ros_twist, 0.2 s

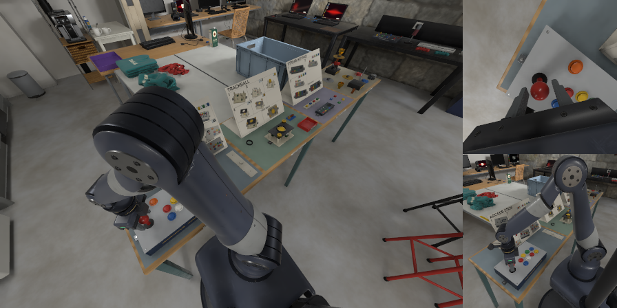R 341 282 103, 0 -1 -100, 87 -49 0, 50. Camera 7 115 711, 55 -33 -76, -51 -86 0

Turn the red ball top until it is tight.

twist: {linear: {x: 0.000, y: 0.002, z: 0.032}, angular: {x: 0.00, y: 0.00, z: 0.00}}
gripper: {position: 0.050}
